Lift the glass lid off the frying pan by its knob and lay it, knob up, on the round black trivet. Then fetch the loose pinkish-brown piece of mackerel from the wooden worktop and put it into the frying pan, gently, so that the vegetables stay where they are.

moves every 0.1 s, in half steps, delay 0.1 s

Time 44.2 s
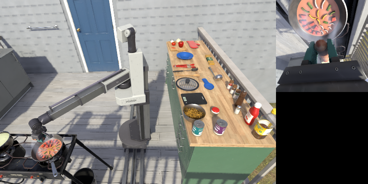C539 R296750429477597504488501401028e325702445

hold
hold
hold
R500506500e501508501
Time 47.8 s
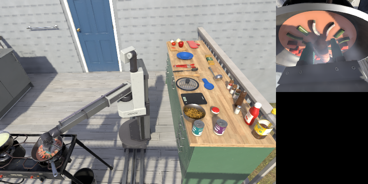C539 R295792429474597503489500401044e325745446

R500492500e499492501
R499478499e499478501
R499460501e500462500
R499444501e501452501
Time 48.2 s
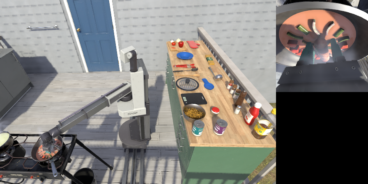C539 R295791429474597503489500401044e325744446

R500434500e504448501
R500434500e506448500
R501434499e503448500
R500436500e501448501
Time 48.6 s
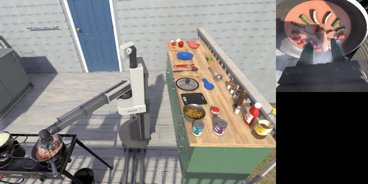C539 R294781429473596503489500401044e325734445

R500436500e500448500
R500436500e500448500
R500436500e501448501
R500440500e499448501
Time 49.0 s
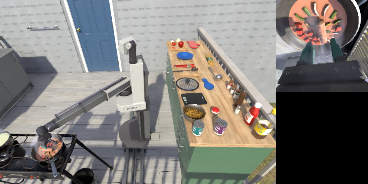C539 R295771430473596503489500401044e325724446

R500452500e496450502
R500470500e496468502
hold
hold
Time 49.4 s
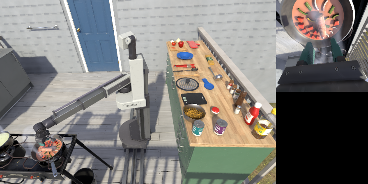C539 R295763429474597503489500401044e325715446

hold
hold
hold
hold
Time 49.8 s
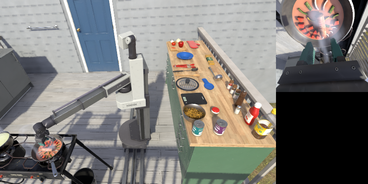C539 R295763429474597503489500401044e325715446

hold
hold
hold
hold
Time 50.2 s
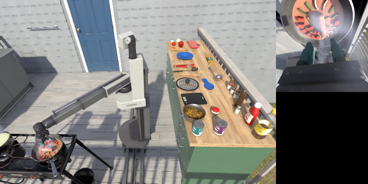C539 R295763429474597503489500401044e325715446

hold
hold
hold
hold
